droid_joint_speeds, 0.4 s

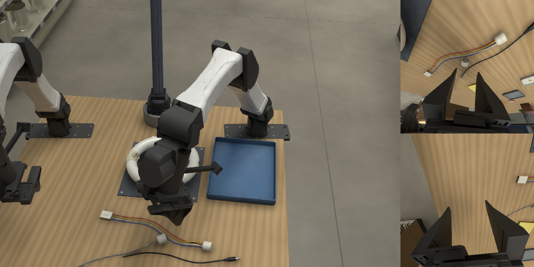R joints -1 30 70 85 87 0, 398 -295 113, -9 5 -99, 1 100 5, 75. L joints 31 37 64 64 82 -33, 457 66 84, 16 -25 -95, 90 44 4, 44. Camera 1159 113 933, -76 1 -65, 1 100 1

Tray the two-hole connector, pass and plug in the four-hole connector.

[0.00, 0.00, 0.00, 0.00, 0.00, 0.00, 0.00, 0.09, 0.19, -0.10, -0.09, 0.00, 0.07, 0.41]
